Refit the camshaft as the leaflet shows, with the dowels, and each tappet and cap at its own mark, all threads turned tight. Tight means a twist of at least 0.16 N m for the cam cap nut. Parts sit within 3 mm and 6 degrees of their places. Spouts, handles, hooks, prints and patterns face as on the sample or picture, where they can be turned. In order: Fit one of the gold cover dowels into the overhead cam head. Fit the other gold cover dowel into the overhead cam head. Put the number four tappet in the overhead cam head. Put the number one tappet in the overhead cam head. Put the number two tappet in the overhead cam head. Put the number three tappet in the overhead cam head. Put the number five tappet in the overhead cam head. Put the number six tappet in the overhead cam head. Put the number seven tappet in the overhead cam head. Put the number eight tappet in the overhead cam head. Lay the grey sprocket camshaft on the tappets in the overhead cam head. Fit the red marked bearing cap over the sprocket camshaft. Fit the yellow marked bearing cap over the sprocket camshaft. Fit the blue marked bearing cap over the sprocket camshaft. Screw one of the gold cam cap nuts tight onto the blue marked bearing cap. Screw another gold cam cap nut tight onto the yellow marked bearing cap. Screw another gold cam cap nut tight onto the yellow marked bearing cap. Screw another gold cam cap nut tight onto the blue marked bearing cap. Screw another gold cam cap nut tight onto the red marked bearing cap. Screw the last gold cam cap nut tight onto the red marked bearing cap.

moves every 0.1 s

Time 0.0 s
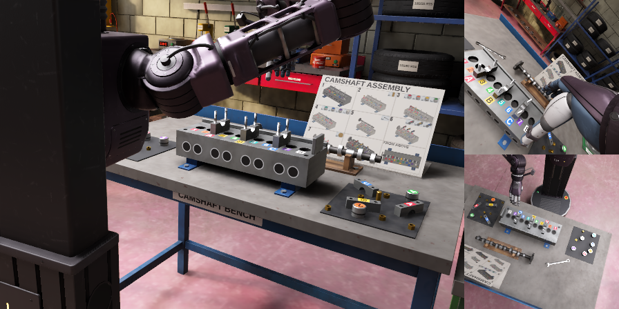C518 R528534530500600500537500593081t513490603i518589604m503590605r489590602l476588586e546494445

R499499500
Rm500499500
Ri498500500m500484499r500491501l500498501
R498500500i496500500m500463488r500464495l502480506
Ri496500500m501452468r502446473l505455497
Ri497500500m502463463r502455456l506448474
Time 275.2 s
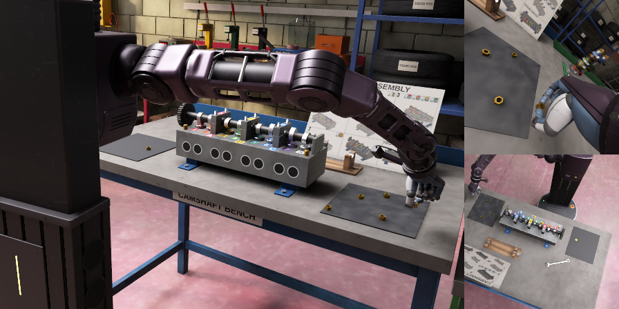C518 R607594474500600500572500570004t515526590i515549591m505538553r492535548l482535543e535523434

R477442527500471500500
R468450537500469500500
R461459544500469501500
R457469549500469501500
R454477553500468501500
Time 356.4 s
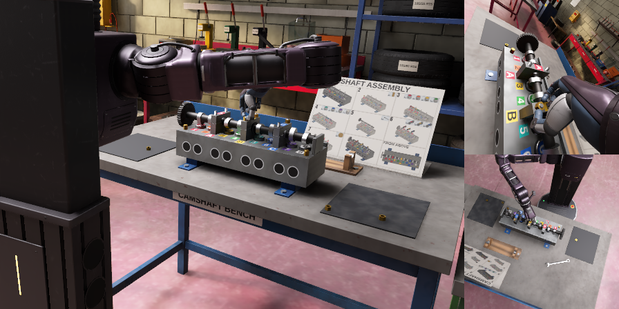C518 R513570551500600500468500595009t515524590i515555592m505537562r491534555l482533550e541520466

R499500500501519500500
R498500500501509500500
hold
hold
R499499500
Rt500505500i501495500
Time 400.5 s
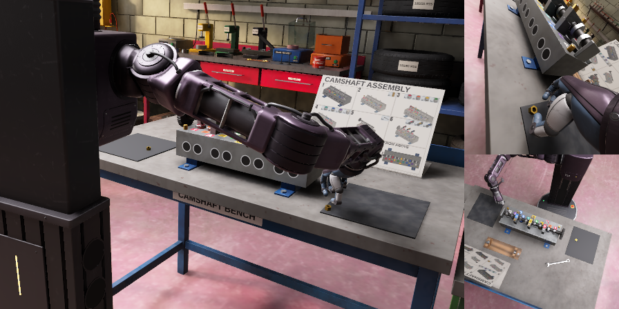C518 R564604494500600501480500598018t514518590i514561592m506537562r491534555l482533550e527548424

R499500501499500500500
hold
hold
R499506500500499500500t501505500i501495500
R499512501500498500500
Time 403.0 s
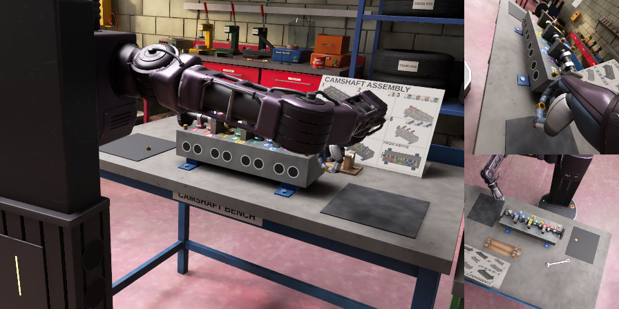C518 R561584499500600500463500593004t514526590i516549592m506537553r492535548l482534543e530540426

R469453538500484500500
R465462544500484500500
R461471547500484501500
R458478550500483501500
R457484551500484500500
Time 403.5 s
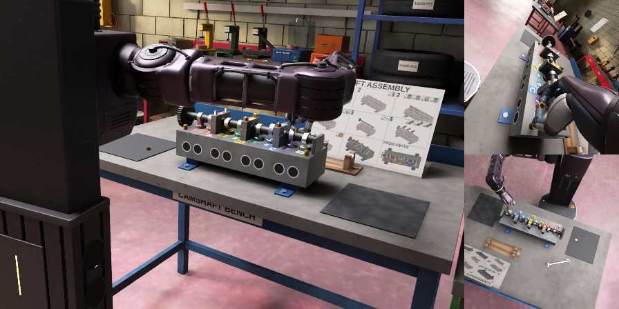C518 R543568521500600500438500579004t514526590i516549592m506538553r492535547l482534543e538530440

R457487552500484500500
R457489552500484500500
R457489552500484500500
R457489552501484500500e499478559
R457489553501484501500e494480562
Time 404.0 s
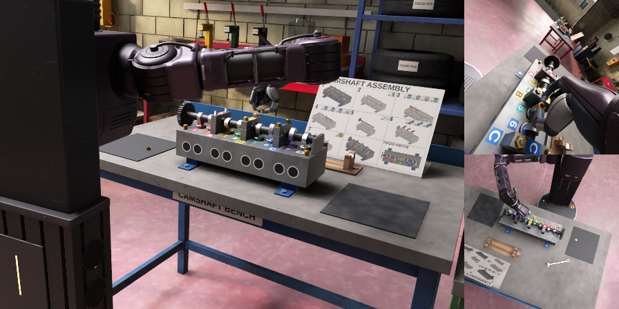C518 R524563545500600499421501561004t514526590i516549592m506538553r492535547l482534543e541518467

R457490552501484500500e489484562
R457492551500484500500e483487563
R457495550500485500500e479493561
R462500545500488500500e477498555
R467506538501491500500e479504544
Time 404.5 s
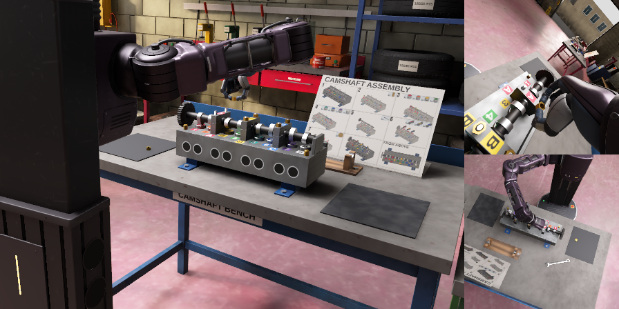C518 R502560572500600499407501537004t514526590i516549592m506538553r492535547l482534543e533512499

R478512526501495500500e484505530
R488515513
R495513504
hold
hold
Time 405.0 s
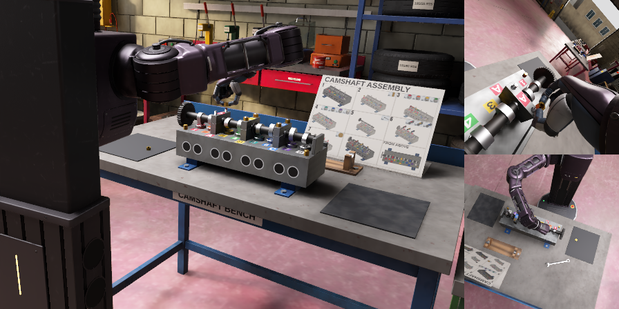C518 R498566577500600499406500534004t514526590i516549592m506538553r492535547l482534543e528515507

hold
hold
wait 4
R499502499
R499505499
R499505499t502506498r500501499
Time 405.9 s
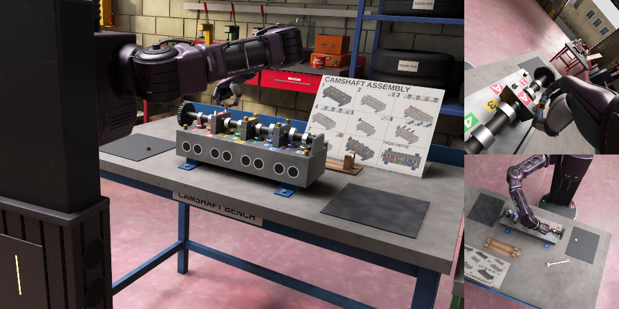C518 R498567577500600500406500535004t514526590i516549592m506538553r492535547l482534543e529515507

R498504500
R498503500
R498504499
R499503499
R499502499
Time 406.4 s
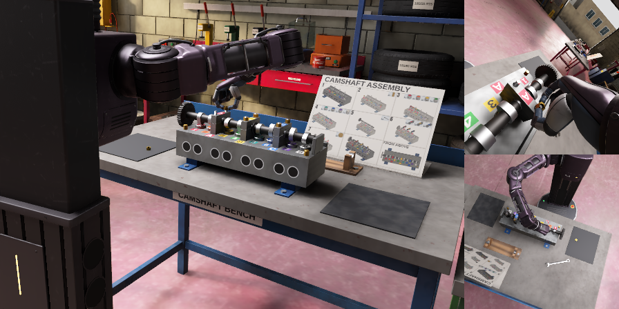C518 R498569577500600500406500535004t516526590i516548592m506538553r492536547l482534543e529517507

hold
hold
R499500499500504500500t501510496i501490494
R499500499500509500500t501511495i501489493
R500500499501519500500t501512495i502488493l500501500
R500500499500530500500e508485481
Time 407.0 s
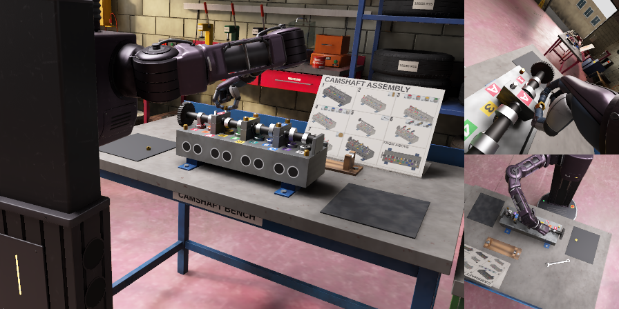C518 R498569577500600500414500551004t515526590i517548591m506538553r492536547l482535543e530516505

R500499499500541499500i500488493
R501499500500546499500
R500499500501543500500e491459490
R500499499501537501500
R500499499500533500500e474454505
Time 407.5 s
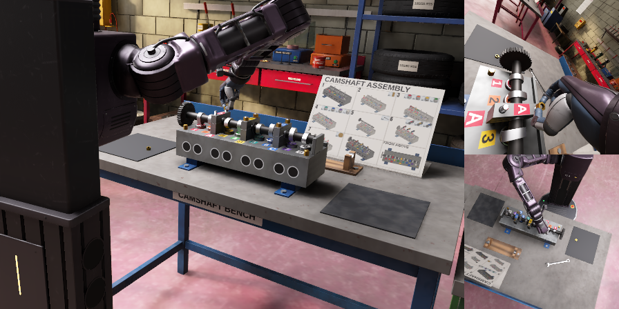C518 R499569577500600500466500594004t516526591i515549592m506538553r492536547l481535543e528499499

R500499498500531500500e478467506
R499499498500531500500e489485504
R499499499500525501500
R499499499500515500500
R499499499
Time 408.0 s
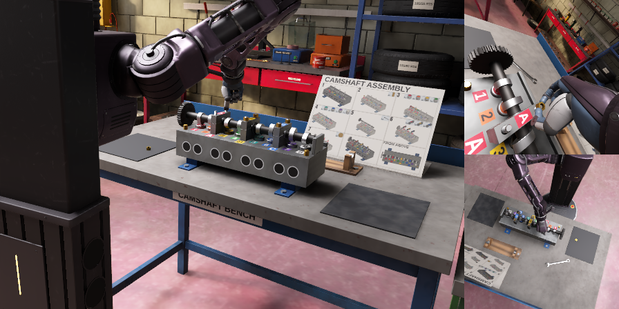C518 R499569577500600500504500600004t516527591i515549592m506538553r492536547l481535543e522490501

hold
hold
R499497499t500506497i501493496e506506496
R499496498500497500500t499500500i500499500e509509494
R498496498500484500500t500498500i500502500e516518490
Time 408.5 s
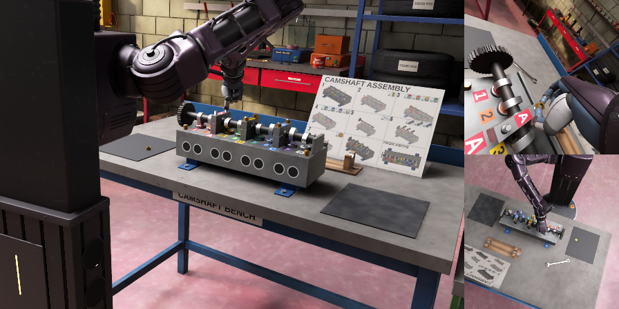C518 R499569577500600499501501600005t516526591i515550593m506538553r492536547l481535543e524492500

R498497499501470500500t500495500i500504500e523531488
R499498499501466501500t500495500i500504499e526543488
R501499496501476501500t500498500
R504500492
R509500493
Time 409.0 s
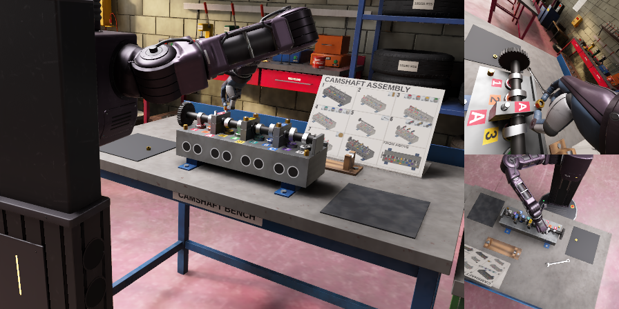C518 R500568575499600500464500593012t516523591i514557593m506538553r492536547l481535543e532506495

R513500498500500499500i500498499
R506500511i500495499
R494500520i500495499
R484500514i500500499m500499503r500499503l500498502
R482500501t499500500i500502500m500499506l500499502
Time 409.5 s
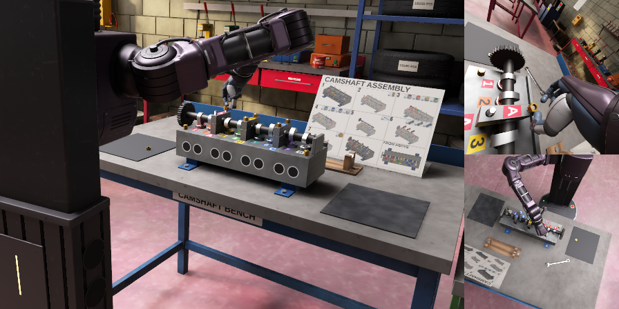C518 R500568580500600500464500593011t513521592i515554591m506537554r492535548l481534544e531507499

R480499495t500502499m500499506r500498506l501498504
R479499494m500500504r500499504
R487499487t505503498r500499503l501499503
R501499480t503504498e512507479
R513500486t501501499m500500501r500500502e513513481
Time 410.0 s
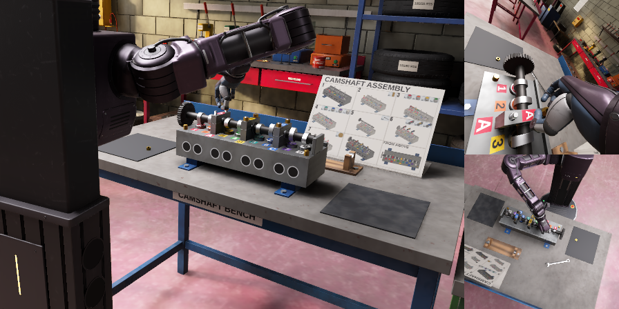C518 R496568574500600500464500593009t516524590i515555592m506537560r492534553l482533548e532506496

R517500498t499500500m500500502l500500501
R518500504l500500501
R520500506r500500501l500500501
R510501514i499496498l500500501
R495500520i500496498
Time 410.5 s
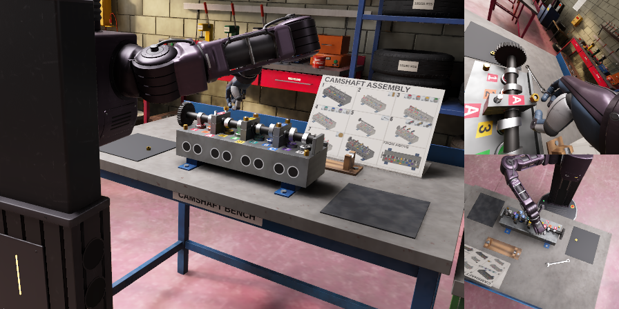C518 R503568577500600500465500594010t515523590i514556592m506537561r492534555l482533549e534510494

R483499513i500499499
R480499501m499500501
R481499495i500500501r500500501
R480500493t505501500e496492503
R486500484t509500500
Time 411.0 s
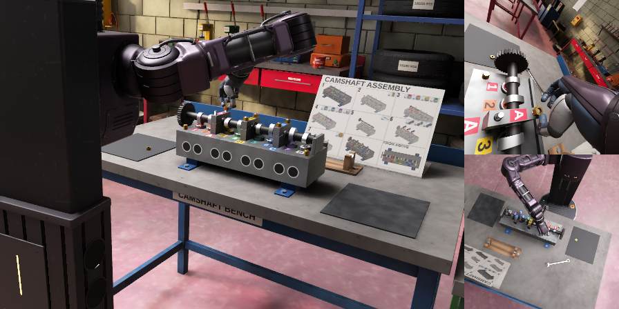C518 R497568578500600500465500594011t505522591i515555592m505537562r492534556l482533550e532508498

R494500477t512501500
R506500486t510502499
R516500499t501501500
R520501504t498500500
R519501505
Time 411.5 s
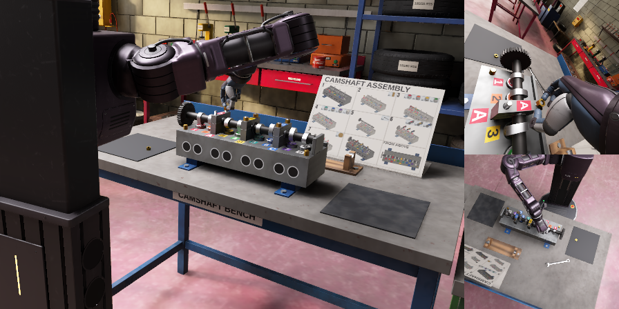C518 R501568575500600500464500593011t516524591i514558593m505537562r492534556l482533550e534509494

R509501513
R495499520i500496498
R484499514i500499499
R481499501e495492506
R480499495
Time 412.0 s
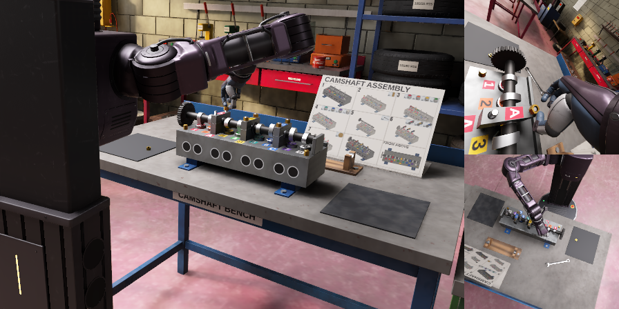C518 R499569580500600500465500594010t509523590i515555591m505537562r492534556l482533550e532508498

R479499493
R486500484t509501500
R495500476
R507500486t510502498
R516500499t501501499
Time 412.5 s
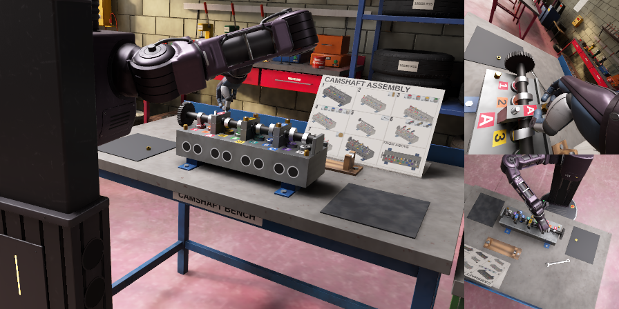C518 R497568574500600500464500593010t517524590i515555591m505537562r492534556l482533550e533507494

R520501504t498500500
R519501504
R509501513
R494500521i500496499
R484499514i500499500e490494517
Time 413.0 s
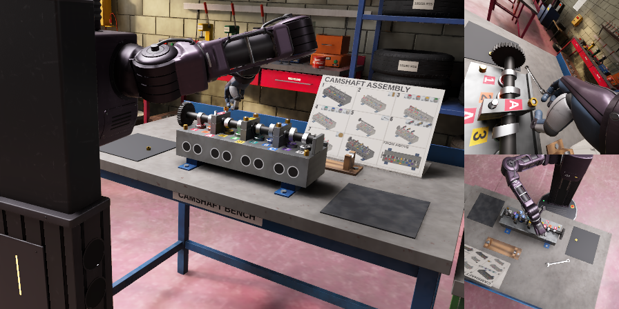C518 R501569580500600500464500593010t514524590i514555591m505537562r492534556l482533550e533510497

R481499501
R481499494
R479499493
R486499484t509501500
R495500477t512502499
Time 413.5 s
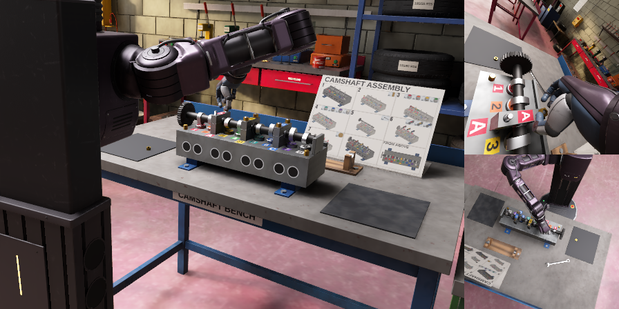C518 R495569576500600500464500593011t513523591i515555592m505537562r492534556l482533550e531506498

R509500487
R517500500t500501500
R519501508t498500500
R518501508
R511501504
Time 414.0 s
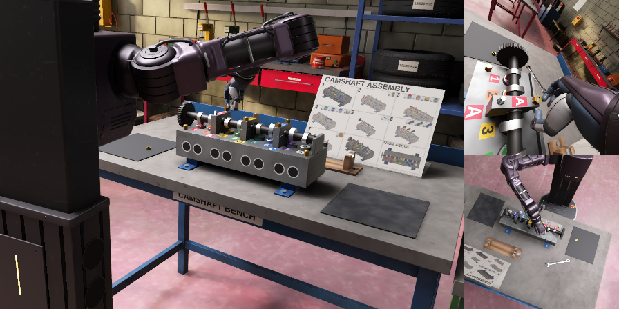C518 R503569576500600500464500593010t515524590i514556592m505537562r492534556l482533550e534509494

R503499501
hold
hold
hold
hold
R494499509
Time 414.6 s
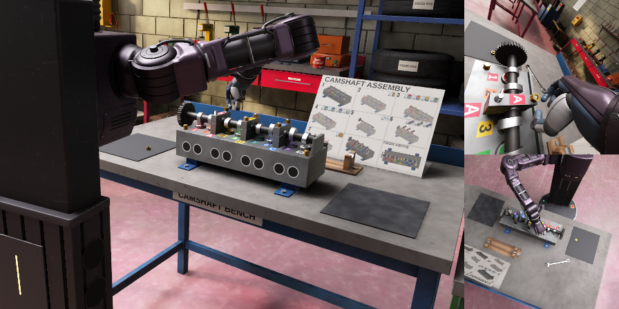C518 R503569577500600500465500593010t515524590i515556592m505537562r492534556l482533550e534509494

R490499516
R486500511e493496513
R484500498e496492504
R481499493
R478499494
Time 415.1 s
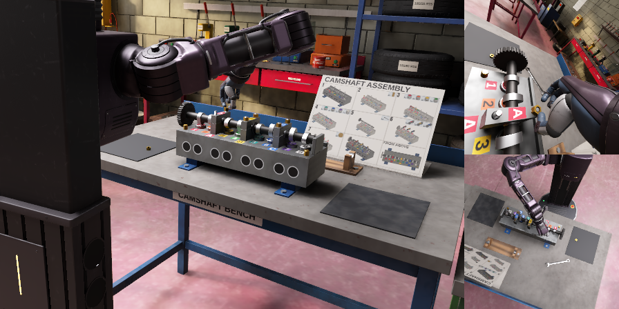C518 R498569579500600500465500594011t507523591i515556592m505537562r492534556l482533550e531507498

R485500486t508500500
R495500478t511502499
R508500485
R516500498t500501500
R519501504
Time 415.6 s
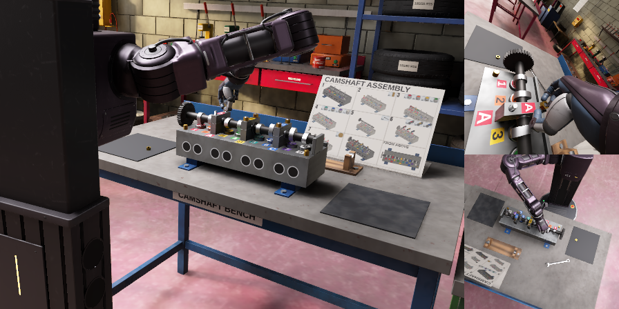C518 R498569574500600500464500593011t516524591i515558592m505537562r492534556l482533550e533507494

R519500504t498500500
R510500512
R496500520i500496499e491499519
R485499515i500499500e490495518
R481500502e495493506
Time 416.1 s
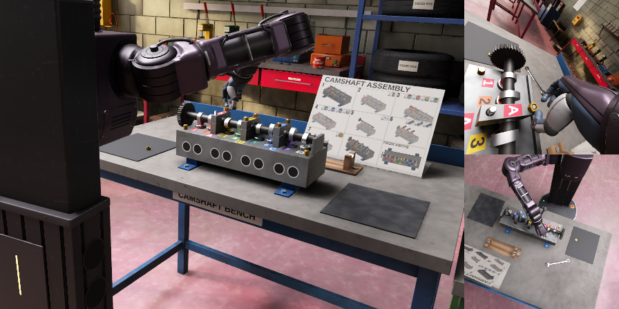C518 R500569580500600500464500593010t513523591i514555592m505537562r492534556l482533550e532508498

R481499495e497493502
R479499494e496493503
R485500485t508500500e502498494
R494500476t512501500e512507479
R506500485t511503499e512511481
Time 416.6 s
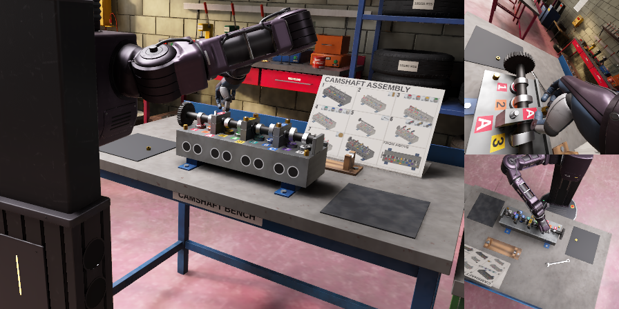C518 R495569575500600500464500593011t514523591i514555592m505537562r492534556l482533550e532507496

R516500498t502501500
R519501504t499500500
R519500504t497500500
R509500512
R496500520t499500500i500496499
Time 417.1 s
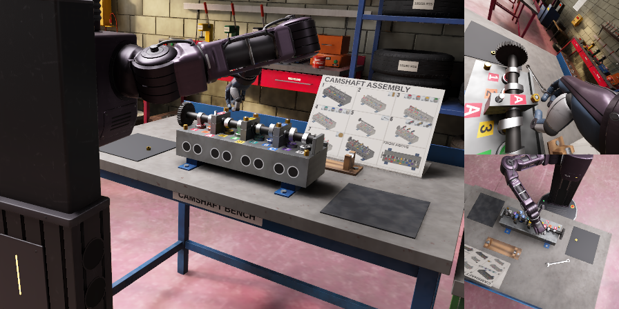C518 R503569577500600500465500593010t515524591i514556592m505537562r492534556l482533550e534510494

R485500515i500499499
R482500501
R481499494
R479499494
R485499486t508501500e501493494
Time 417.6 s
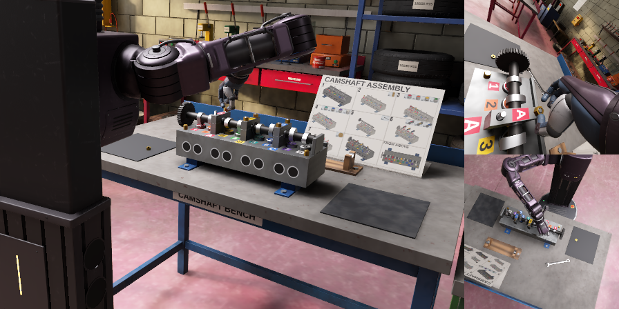C518 R497569578500600500465500594012t509521592i514555591m505537562r492534556l482533550e532509498

R495500478t510503498
R509500485
R516500498t500500499
R519500504t498500500
R521501505i499499500
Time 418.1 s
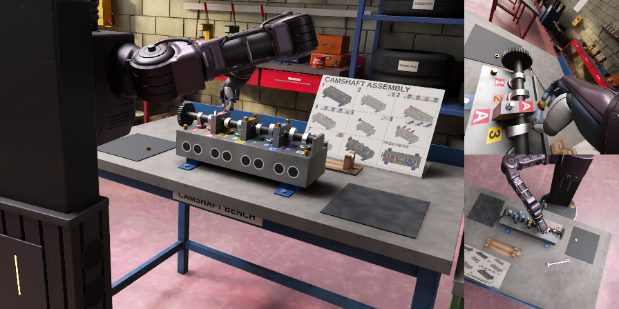C518 R500569575500600500464500593011t515524590i514559592m505537562r492534556l482533550e534509494

R512502513t499500501
R496501521i500496500
R484499515i500498500
R481499501i500499500
R481499494e497493502
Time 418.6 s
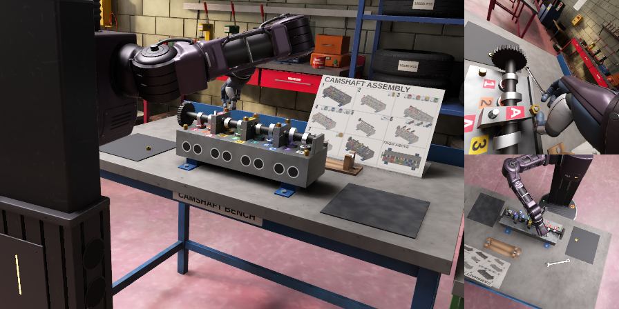C518 R499570580500600500465500594010t511523591i514555592m505537562r492534556l482533550e532510498

R479499494e495491504
R485499486t508501500
R496500479t509503498
R510500486
R517500497t500501500
